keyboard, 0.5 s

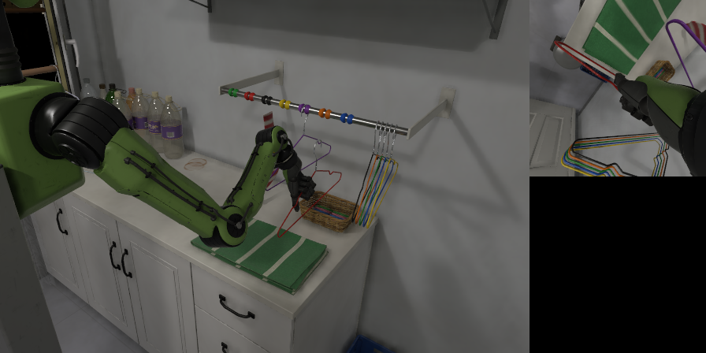R 166 565 959, 85 41 -34, -15 80 59, 0, tips 54 100 78, 23 46 56, 5 45 53, -12 42 47. Base. Camera 1733, 1 46 89, 100 -2 0

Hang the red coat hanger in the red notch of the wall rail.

> a93 f66 s29 i3 q3 j3
